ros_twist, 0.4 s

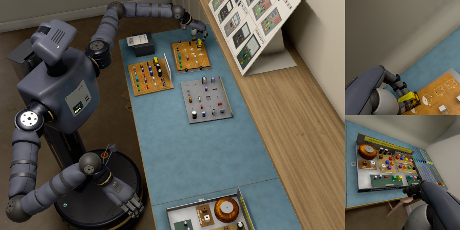R 544 -277 224, 0 0 -100, 100 0 0, 96, tips 15 -12 123, 21 106 124, 4 106 125, -13 107 122, -28 104 102. L 299 762 102, 3 2 -100, -79 -61 -4, 9, tips 15 -35 124, 23 -58 125, 7 -61 126, -10 -43 57, -22 -42 52. Base. Camera 1069 -729 1486, -35 53 -77, 87 50 -6

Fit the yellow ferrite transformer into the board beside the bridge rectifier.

right_twist: {linear: {x: 0.000, y: 0.000, z: 0.000}, angular: {x: 0.00, y: 0.00, z: 0.00}}
right_gripper: {position: 0.096}
right_thumb: {thumb_x: 0.000, thumb_y: 0.000, thumb_z: 0.000}
right_index: {index_x: 0.000, index_y: 0.000, index_z: 0.000}
right_middle: {middle_x: 0.000, middle_y: 0.000, middle_z: 0.000}
right_ring: {ring_x: 0.000, ring_y: 0.000, ring_z: 0.000}
right_little: {little_x: 0.000, little_y: 0.000, little_z: 0.000}
left_twist: {linear: {x: -0.094, y: 0.134, z: -0.069}, angular: {x: 0.00, y: 0.00, z: 0.00}}
left_gripper: {position: 0.000}
left_thumb: {thumb_x: 0.000, thumb_y: 0.000, thumb_z: 0.000}
left_index: {index_x: 0.000, index_y: 0.000, index_z: 0.000}
left_middle: {middle_x: 0.000, middle_y: 0.000, middle_z: 0.000}
left_ring: {ring_x: 0.000, ring_y: 0.000, ring_z: 0.000}
left_little: {little_x: 0.000, little_y: 0.000, little_z: 0.000}
cmd_vel: {linear: {x: 0.000, y: 0.000}, angular: {z: 0.000}}
